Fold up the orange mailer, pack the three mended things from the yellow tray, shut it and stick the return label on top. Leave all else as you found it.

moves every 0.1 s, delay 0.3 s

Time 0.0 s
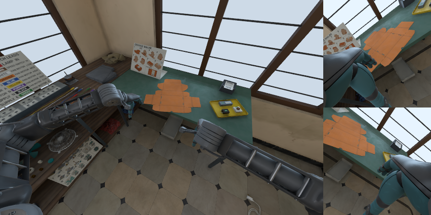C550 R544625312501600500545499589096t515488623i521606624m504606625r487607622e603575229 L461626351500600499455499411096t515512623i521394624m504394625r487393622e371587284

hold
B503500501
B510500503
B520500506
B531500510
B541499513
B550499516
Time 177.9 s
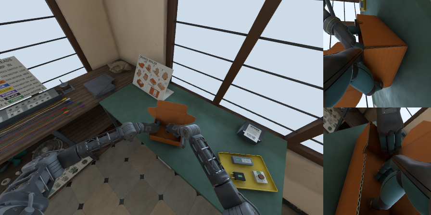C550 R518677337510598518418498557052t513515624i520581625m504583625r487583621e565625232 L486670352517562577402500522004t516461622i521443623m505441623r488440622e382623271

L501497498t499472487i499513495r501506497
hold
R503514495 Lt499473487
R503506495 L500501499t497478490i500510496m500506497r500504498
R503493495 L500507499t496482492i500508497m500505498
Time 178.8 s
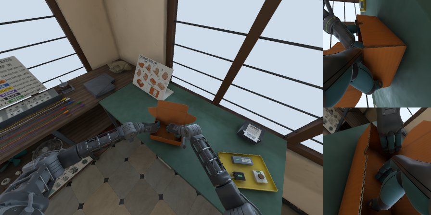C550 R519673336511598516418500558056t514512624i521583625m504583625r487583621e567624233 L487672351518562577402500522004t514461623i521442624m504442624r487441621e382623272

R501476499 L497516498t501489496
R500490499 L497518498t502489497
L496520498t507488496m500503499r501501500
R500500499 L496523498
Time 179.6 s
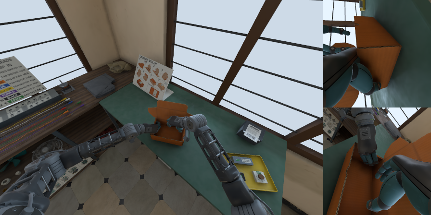C550 R520656337511598516418500558058t515510624i521583625m504583625r487583621e570619235 L487674352518563576402502522005t511462623i521443624m504442624r488441621e383624272

hold
hold
hold
hold
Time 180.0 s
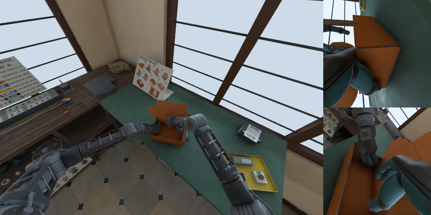C550 R520656337511598516418500558058t515510624i521583625m504583625r487583621e570619235 L487675352517564575402502521005t511463623i521443624m504442624r488441621e384624272

R500500497
R500500496
R500501496 Lt505488496
R500501496
R500501497
hold
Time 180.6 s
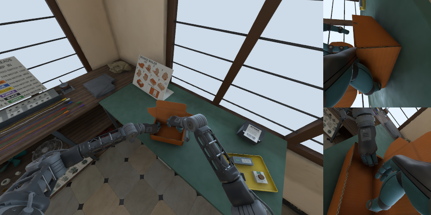C550 R520655336511598516418500558058t515510624i521583625m504583625r487583621e571619235 L487675352517565574402502521005t511463623i521443624m504442624r488442621e384624272

hold
L495521497t505489497m500501500
L495518497t504492498i500503499
L496514497t501497500i500501500
R501500497 L496511497t500501500i500499500m500499500r500499500
R509496491499502501500 L497508498t500503500i500497500m500497500r500497500
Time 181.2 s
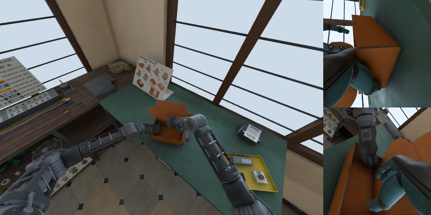C550 R520655336511598516418500558058t515510624i521583625m504583625r487583621e571619235 L487675352517565574402501521006t511463623i521443624m504442624r488442621e383624272

R520491484498505502500r501501500 L497504498t500499499i500500499m500500499r500499500
R533485475496508503500 L498500498504501500500t500501500i500499500m500499500r500498500
R541481469495511504500t500499500i500501500r500501500e535502474 L498494497t500506500i500495500m500494500r500493500
R545478467495512505500 L497476492t502510501i500492501m500492501r500492500
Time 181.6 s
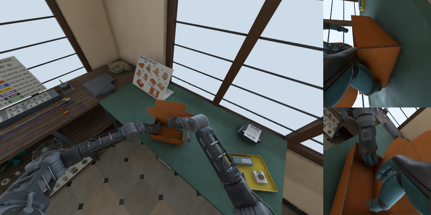C550 R524653333511598515420500560058t515510624i521583625m504583625r487584621e574620232 L487674352517564575402501521010t511465623i521441624m504440624r488440621e383624272

R545478467495512505500 L495458487501500500500t503508501e485490493
R544479467495512505500 L489454486496497499500t503507501i500494501m500494501r500495500
R543480468495512505500m500501500 L482462488490493499500t502506501i500494501m500494501r499495500
R537483473496510504500 L478473491486490499500t501505500r499495500
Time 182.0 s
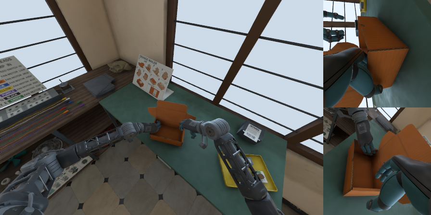C550 R541645321506600507431499572059t515510624i521584625m504583625r487584621e588621221 L486665349517562577402500522024t513473624i521434625m504433625r488432621e379621271

R528486480496507503500 L476481494484489498500t501504500i500495500m500496500r500496500
R515493489 L475486495483489498500t500503500m500497500r500497500
R505498496499501500500 L474486496483489498500t500504500i500496500m500496500r500496500
L475486496483489498500i500497500
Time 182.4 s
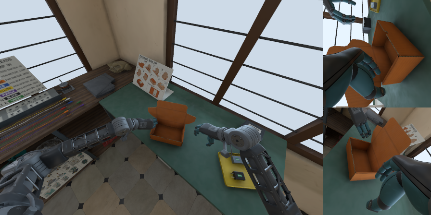C550 R556638309501600501442499581059t515510624i521584625m504584625r487584621e597620210 L477653345510574566401505510036t515479624i521428626m504427625r487427621e372614270

L475487496483488498500t500504500i500496500m500496500r500496500
L475488496482488499500t500503500
L474487496482489499500t500504500i500496500m500496500r500496500
L474487496483489498500e489476497
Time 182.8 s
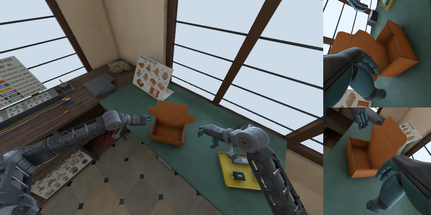C550 R557637308500600500443500582059t515510624i521584625m504584625r487584621e598620209 L467648342503588548401508492044t515483624i521423625m504423625r487423621e366604269

L474487496483489498500t500504500i500496500m500496500r500496500e490482494
L474488495483489498500
L475488496484489499500t500504500i500497500m500497500r500497500
L478490497485490499500
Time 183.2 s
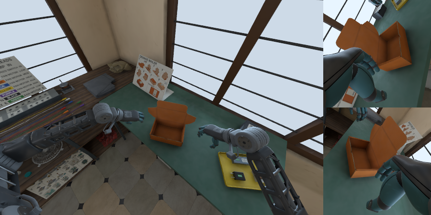C550 R557637308500600500443500582059t515510624i521584625m504584625r487584621e598620209 L456643339500597525404506475052t515487624i521419625m504419625r487419621e362594268

L482491498488492499500i500498500
L487494498492494499500m500499500
L492497499495496500500
L496499499
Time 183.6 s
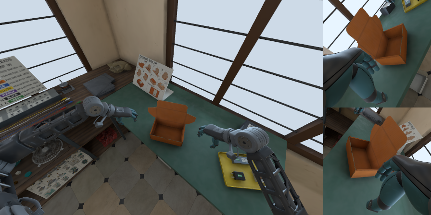C550 R557637308500600500443500582059t515510624i521584625m504584625r487584621e598620209 L447638337500600505408502461059t514490624i521416625m504416625r487416621e360595265

hold
L500500500
hold
hold
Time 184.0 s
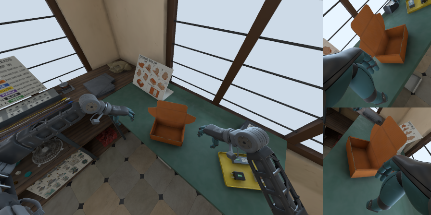C550 R557637308500600500443500582059t515510624i521584625m504584625r487584621e598620209 L445637337500600500410500457060t514490624i521416625m504416625r487416621e360596264

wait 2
R500500502 L501500502
hold
R500500502 L500499502
hold
R500500500
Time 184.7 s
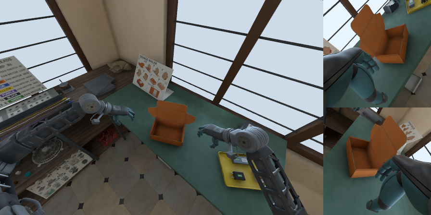C550 R557637309501600500443500582059t515510624i521584625m504584625r487584621e598619210 L445637337500600500410500457060t514490624i521416625m504416625r487416621e360595265

hold
R499500499 L500500499
R498500497 L498500497 B502499500
R496500494 L495501494 B506499500
R494500492 L494501492 B510498500
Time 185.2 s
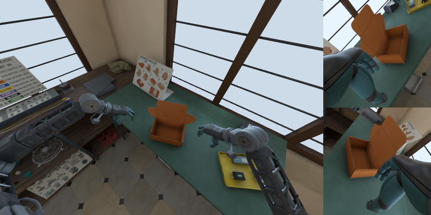C550 R557637309500600500443500582059t515510624i521584625m504584625r487584621e598619210 L445637337500600500410500457060t514490624i521416625m504416625r487416621e360595265

R492500492 L492500492 B513497500
R492500490 L492500490 B513497500
R493500490 L492500490 B513497500
R492500492 L493500492 B511497500
